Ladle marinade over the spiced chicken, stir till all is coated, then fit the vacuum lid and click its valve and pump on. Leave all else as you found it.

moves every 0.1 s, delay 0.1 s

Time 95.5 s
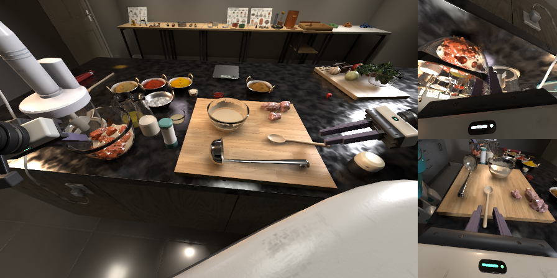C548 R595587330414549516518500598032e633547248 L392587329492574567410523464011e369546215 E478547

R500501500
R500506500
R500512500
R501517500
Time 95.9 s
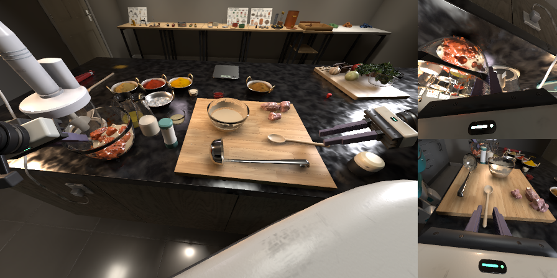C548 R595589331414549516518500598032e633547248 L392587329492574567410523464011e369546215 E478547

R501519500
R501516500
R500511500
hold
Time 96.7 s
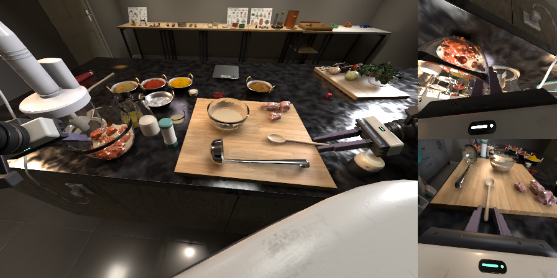C548 R595597330414549515518500598031e633548249 L392587329492574567410523464011e369546215 E478547

hold
hold
hold
hold
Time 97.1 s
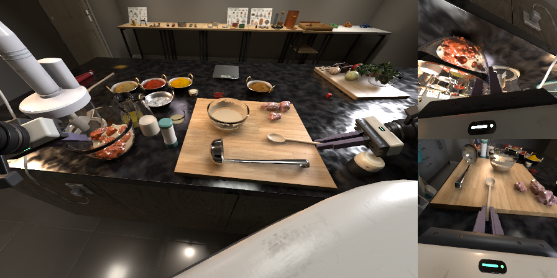C548 R595597330414549515518500598010e633548249 L392587329492574567410523464011e369546215 E478547

hold
hold
hold
hold
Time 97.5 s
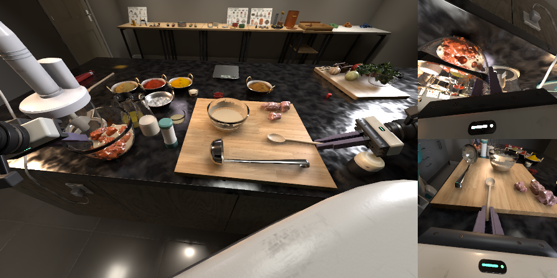C548 R595597330414549515518500598010e633548249 L392587329492574567410523464011e369546215 E478547

hold
R500496500
R500490500e500503498 L502501500
R498479500 L502502500501500499500
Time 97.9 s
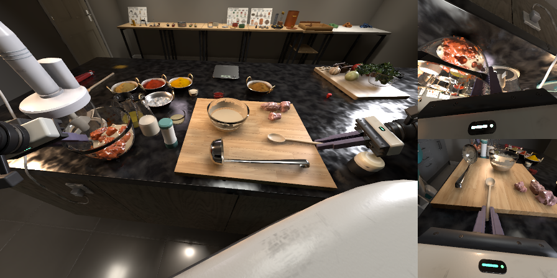C548 R595596330414549516518500598010e633548249 L392587329492574567410523464011e369546215 E478547

R494469498500500499500 L502502500500500499500
R488461494499500496500 L502502500499500499500
R481456491499500495500 L502503499499500498500
R477454491499500494500e500496490
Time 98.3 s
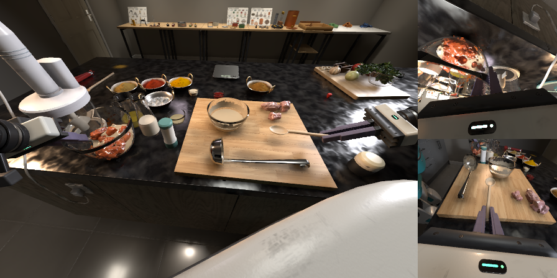C548 R591581329417553516518500598010e634545244 L392587329492575565410522463011e369546216 E478547

R476455491499501494500e500497496 L503503498499500498500
R473457491498501493500e501493501 L503504498
R468461491498500493500e501492508 L504504498498501498500
R462466493498500493500e501492515 L504504498498501498500
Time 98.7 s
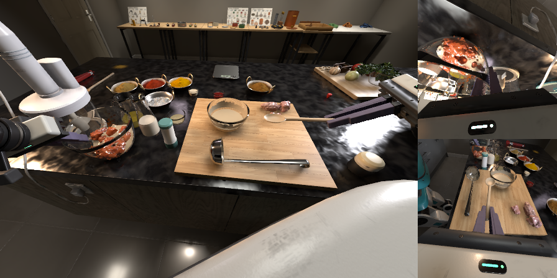C548 R580561325424563515520500598010e634542244 L392587329492576564410523462011e369545217 E478547

R458472495498500492500e501490522 L503504498
R454479495498500491500e499490531 L503504498499500498500
R451481496498500491500e497490540
R451483497498500491500e493490549 L503504498499501498500
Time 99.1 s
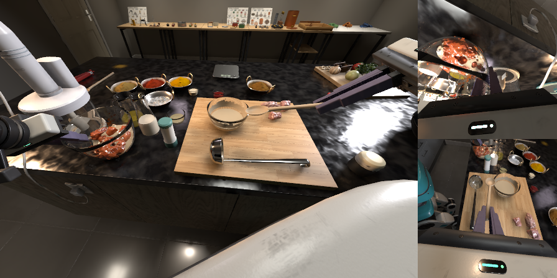C548 R558550322435575513520500598010e633538257 L393588329492577563410522461011e369545218 E478547

R451484497498500492500
R451484497498500492500
R451485497498500491500
R451485497498500491500
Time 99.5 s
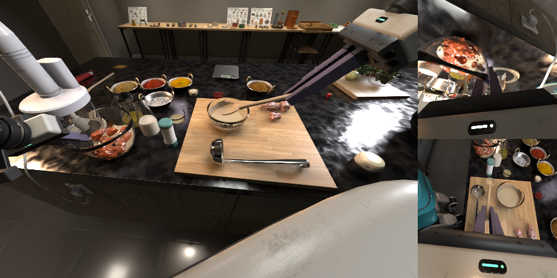C548 R539544321445583511520500598010e624532284 L393588329492577563410522462011e369545218 E478547

R450485497498500491500
R450485497498500492500
R450486497498500492500e445470542
R450487497499500491500
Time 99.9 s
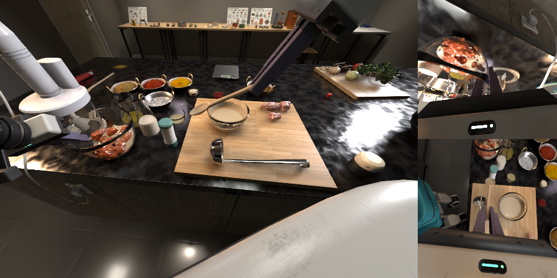C548 R515536320459591508520501598010e602521308 L393588329492578563410522462011e369545218 E478547

R449487498499500491500
R449489498498499492500e441468516
R449491499499499492500e444464506
R449493500499500492500e445463498
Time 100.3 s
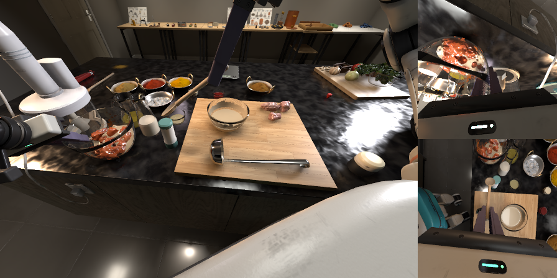C548 R496532319471595505519501598010e575507316 L393588329492578563410522462011e369545218 E478547

R449495501499500492500e442468494
R449498503499500492500e439473489
R449501504499500492500e436480485
R450504505499500493500
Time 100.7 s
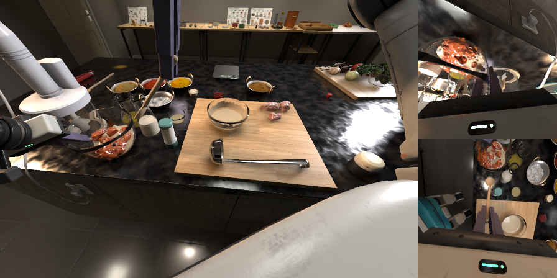C548 R473530320485599503520501598010e548495311 L393588329492578563410522462011e369546218 E478547

R453508505500500494500
R463516505500499496500
R475522504
R486519504
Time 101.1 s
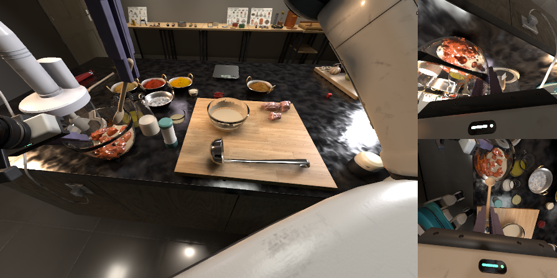C548 R455535322494600501520500598010e527497306 L393588329492577563410522462011e369545218 E478547

R492512502500500501500
R496506501
hold
hold
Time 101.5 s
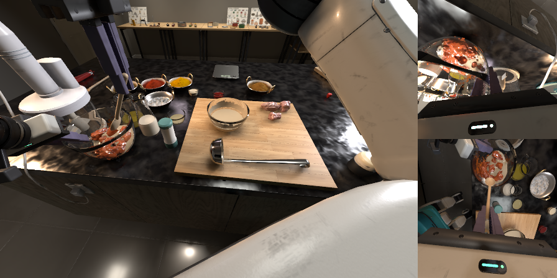C548 R452540323493600501520500598010e526498307 L393588329492577563410522462011e369545218 E478547

hold
hold
hold
hold
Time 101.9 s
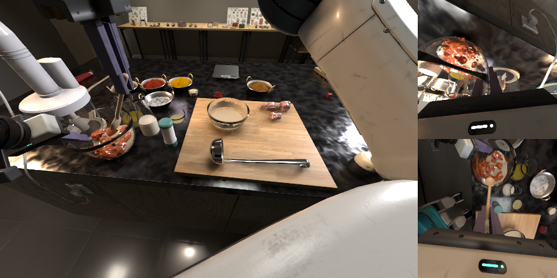C548 R452540323493600501520500598010e526498307 L393588329492577563410522462011e369545218 E478547

hold
hold
R498504501
R495509502
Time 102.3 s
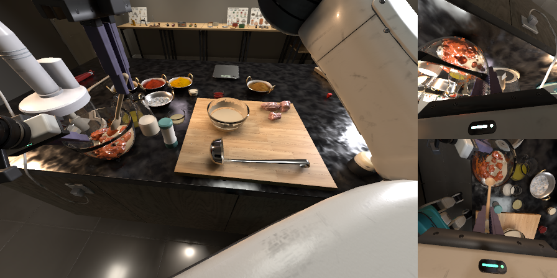C548 R452540323493600501520500598010e526499307 L393588329492577563410522462011e369545218 E478547

R491516504
R488521505500501499500
R488521505
R489519505
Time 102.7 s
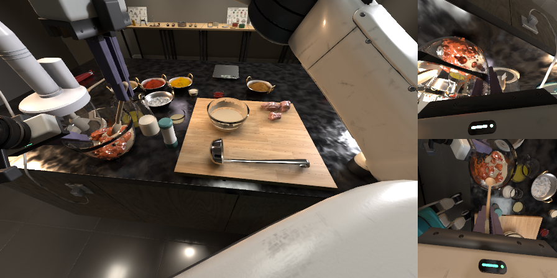C548 R447549325494600501520500598010e521503307 L393588329492578563410522462011e369545218 E478547

R490516503
R491514502
R492513502
R492512502
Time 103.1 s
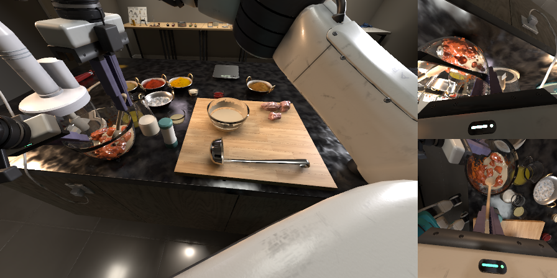C548 R443555326494600501520500598010e518506307 L393588329492578563410522462011e369545218 E478547

R493510501
R496507500
R498503500
hold
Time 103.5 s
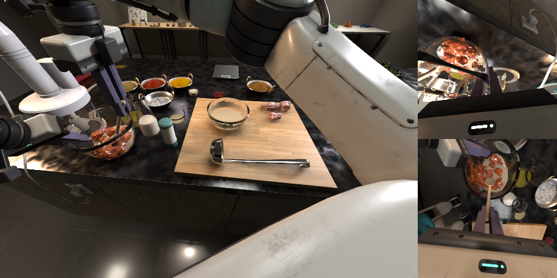C548 R441558326494600501521500598010e516508306 L393588329492578563410522462011e369545218 E478547

hold
hold
hold
hold
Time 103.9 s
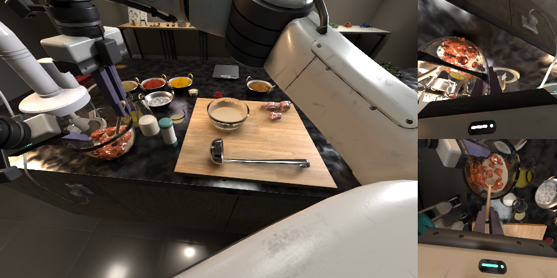C548 R441558326494600501520500598010e516508306 L393588329492578563410522462011e369545218 E478547

hold
R500506500500500503500
R501511500501499506515
R502514500501499507500
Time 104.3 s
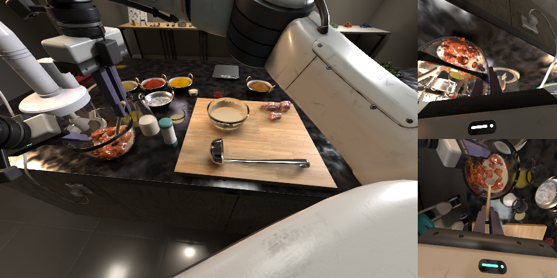C548 R441560326492600502520500598010e520509309 L393588329492577563410522462011e369545218 E478547

R502513500501500507500
R501508500
R501502500500500502500
R499501500500500503500
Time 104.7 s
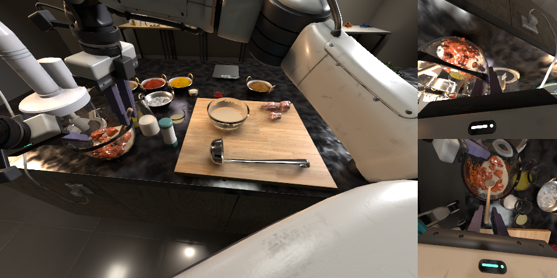C548 R442564326484599503520500598025e526510313 L393588329492578563410522462011e369545218 E478547

R498502500501500505500
R496504501502500510500
R493506502503500515500
R492507502503500518500
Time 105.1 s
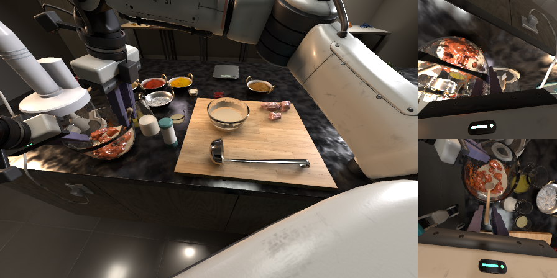C548 R441566327473596506520500598025e535512317 L393588329492577563410522462011e369545218 E478547

R492506501503500519500
R493506501504499519500
R493505501504499517475
R495504501502500513500
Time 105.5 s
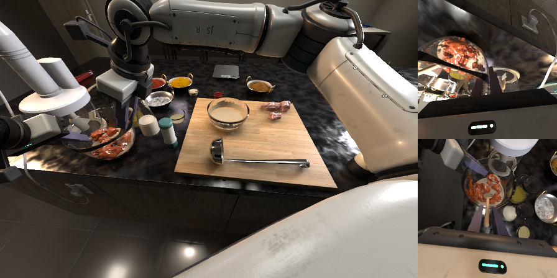C548 R437568327447584511519499598025e549519322 L393588329492577563410522462011e369545218 E478547

R497503500501500509500e513507503
R498501500
hold
hold
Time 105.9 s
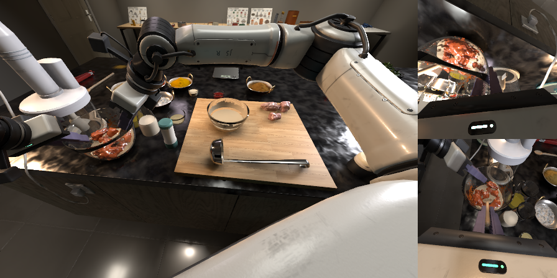C548 R436570327438578512519500598011e552521323 L393588329492577563410522462011e369546218 E478547

hold
hold
hold
R498498501500500498500
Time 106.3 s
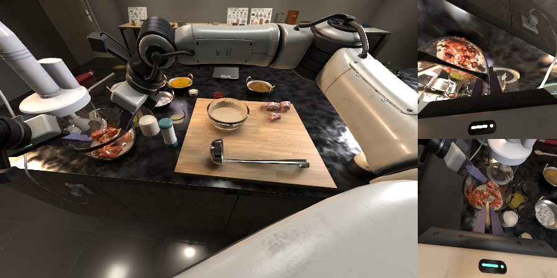C548 R436570327439578512519500598011e552521323 L393588329492577563410522462011e369546218 E478547

R496497501499500495500
R492495501498500492500
R490493501498500489500
R489492501498500487500
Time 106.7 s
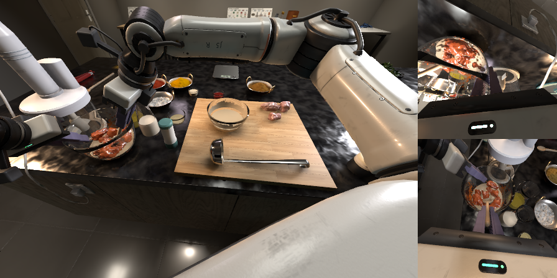C548 R433568328448585510519500598011e543517321 L393588329492578563410522462011e369545218 E478547

R488493501498500487500
R488494502498500488500
R488495502498500488500
R491496501499500491500
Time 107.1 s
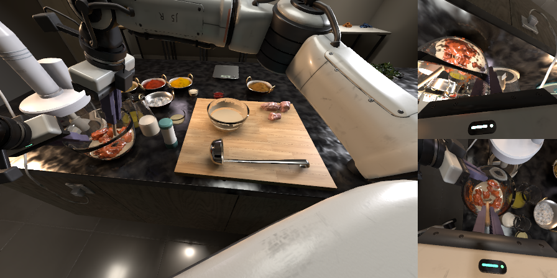C548 R428565329463593507519501598011e524514314 L393588329492578563410522462011e369545218 E478547

R494497501499501494500
R497499501500501497500
hold
hold
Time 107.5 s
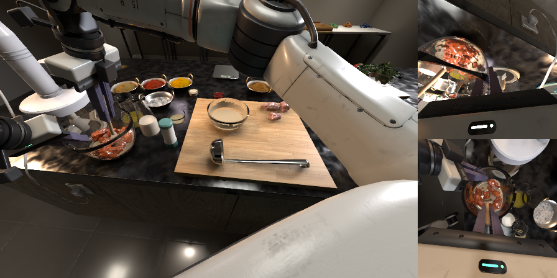C548 R426564329471596506519500598011e518513310 L393588329492577563410522462011e369546218 E478547

hold
hold
hold
hold
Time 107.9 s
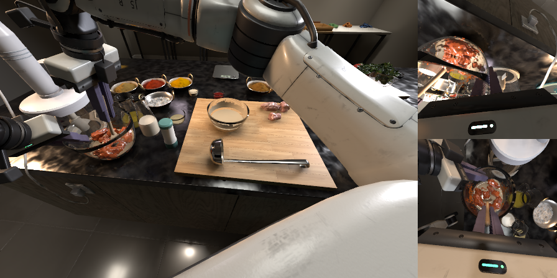C548 R426564329471596506519500598011e518513310 L393588329492577563410522462011e369546218 E478547

hold
hold
hold
R500500500500500500509
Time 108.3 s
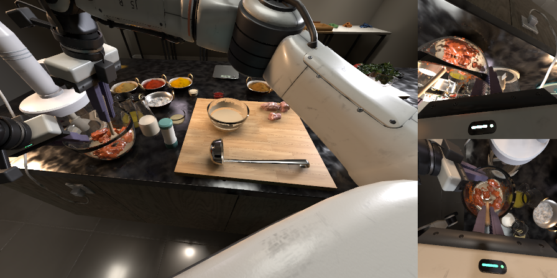C548 R426564329471596506520500598011e518513310 L393588329492577563410522462011e369546218 E478547

hold
R499503500
R498507501
R496512501
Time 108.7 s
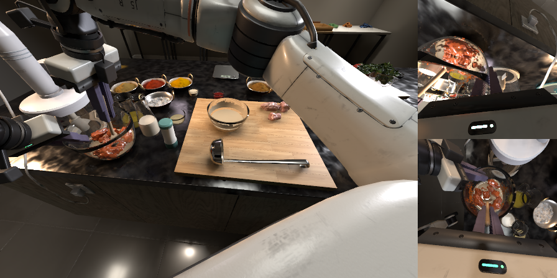C548 R425565329471596506519500598011e517514310 L393588329492577563410522462011e369546218 E478547

R496515501
R496517501500500500509
R495517501
R495517501
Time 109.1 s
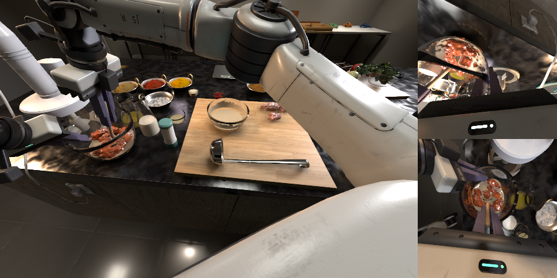C548 R424571329471595505519500598012e516517310 L393588329492578563410522462011e369545218 E478547

R495517501
R496515501
R497512501
hold
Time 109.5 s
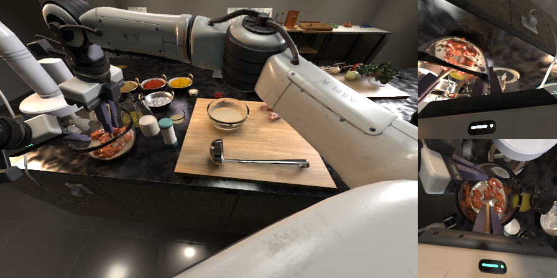C548 R422577330471595505519500598012e515520310 L393588329492578562410522462011e369545218 E478547

R499503500
hold
hold
hold
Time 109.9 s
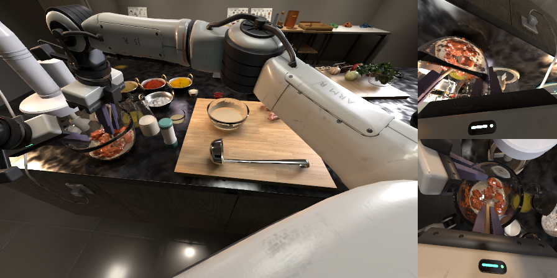C548 R422577330471595506519500598012e515520310 L393588329492578563410522462011e369545218 E478547

hold
hold
hold
hold
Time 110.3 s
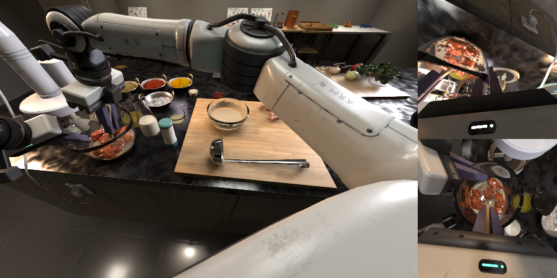C548 R422577330471595506519500598012e515520310 L393588329492578563410522462011e369545218 E478547

hold
hold
R499501500500500499490
hold
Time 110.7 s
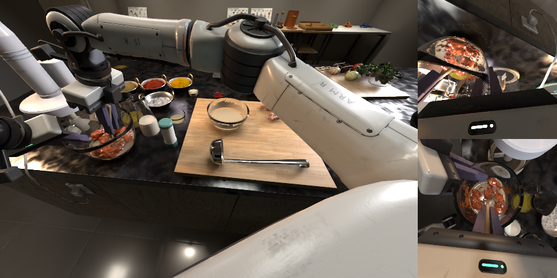C548 R422577330471596506519500598012e514520310 L393588329492578563410522462011e369545218 E478547

R499501500500500500500
hold
R497500502
R495499504502500500500
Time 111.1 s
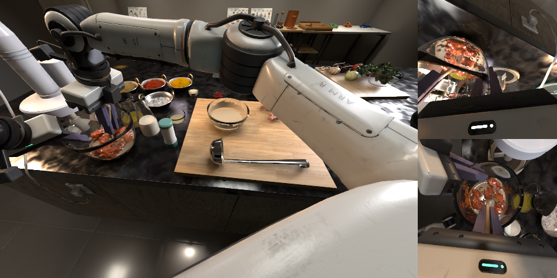C548 R422577330471596505519500598011e514520310 L393588329492578563410522462011e369546218 E478547

R496497511504500500500
R500494516505500499500
R510490515503501497500
R519488509502501494500
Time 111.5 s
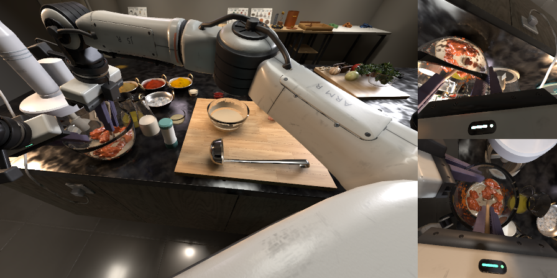C548 R422576334473596509519496598011e512519308 L393588329492578563410522462011e369545218 E478547

R523487500499501492500
R522489491497501491500 L502504498
R517493482496501493500
R511497475495501495500
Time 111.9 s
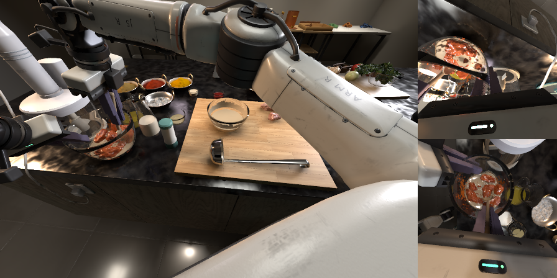C548 R430571333482598507519497598011e514515308 L393588329492578563410522462011e369545218 E478547

R502500473494500498500
R492502473494500501500
R484507477495500504500
R479511484496499506500
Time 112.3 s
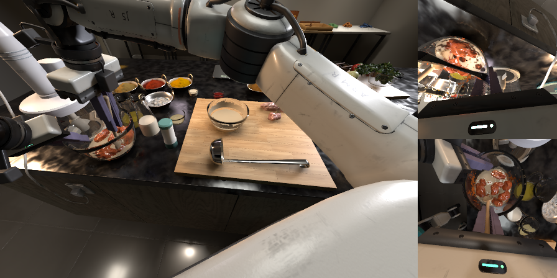C548 R429570322482598501521502598011e514515308 L393588329492577563410521463011e369546218 E478547

R476513493498499508500
R474513502501500509500
R478511514504500508500
R484507523506500506500
